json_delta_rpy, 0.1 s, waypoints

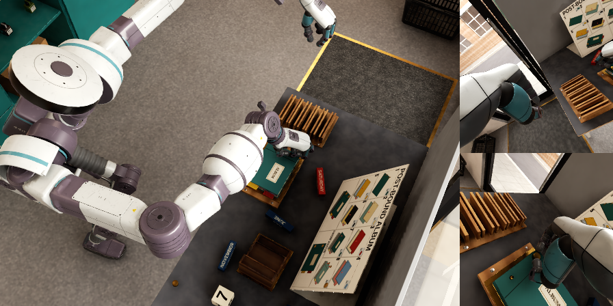R 828 140 908, -1 -3 -100, 97 23 -1, 9, tips 24 37 133, 26 79 135, 9 55 84. L 819 476 1123, -1 -1 -100, -97 26 0, 2, tips 21 -41 153, 24 -74 155, 9 -54 92. Base. Camera 845 -684 2372, -14 47 -87, 97 25 -1

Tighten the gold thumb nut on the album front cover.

{"right": {"position": {"x": 3.4, "y": 2.9, "z": 0.0}, "rotation": {"roll": 1.6, "pitch": 0.0, "yaw": 35.8}, "grip": 0.07, "thumb": {"thumb_x": 0.0, "thumb_y": 0.6, "thumb_z": 0.0}, "index": {"index_x": 0.6, "index_y": -0.5, "index_z": -0.5}, "middle": {"middle_x": 0.0, "middle_y": -0.5, "middle_z": 6.8}}, "left": {"position": {"x": 1.1, "y": 0.2, "z": 0.5}, "rotation": {"roll": 0.0, "pitch": 0.2, "yaw": 0.3}, "grip": 0.03, "thumb": {"thumb_x": 0.5, "thumb_y": 0.7, "thumb_z": 0.5}, "index": {"index_x": 0.0, "index_y": 0.1, "index_z": 0.0}, "middle": {"middle_x": 0.0, "middle_y": 0.0, "middle_z": 0.1}}, "base": {"forward": 0.1, "left": 0.3, "turn_left": 0.0}}
